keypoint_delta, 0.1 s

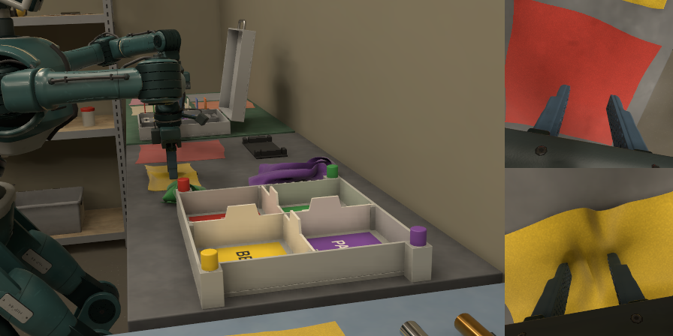R -216 387 1473, 0 100 1, 20 1 -98, 44. L -241 281 1714, -1 100 0, -98 -1 -20, 44. Base. Camera 401, -1 25 97, 100 4 0

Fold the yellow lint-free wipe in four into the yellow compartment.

R500504499499500498498501507 L500500500 B500500500
